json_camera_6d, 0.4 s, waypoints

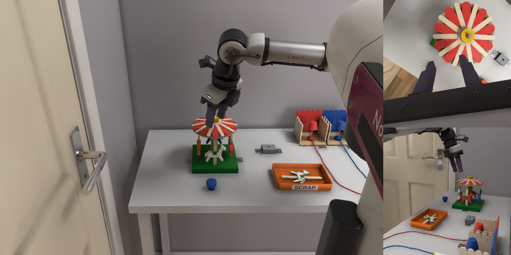R 66 -25 869, -12 71 69, 65 -47 60, 44. Camera 1383, -2 -88 -48
{"arm": {"position": [0.066, -0.025, 0.869], "rotation": [-0.749, -0.524, 0.406, 0.651, -0.467, 0.598], "gripper": 0.044}}

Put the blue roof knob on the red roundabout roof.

{"arm": {"position": [0.056, 0.024, 0.839], "rotation": [-0.966, -0.195, 0.169, 0.252, -0.565, 0.786], "gripper": 0.044}}
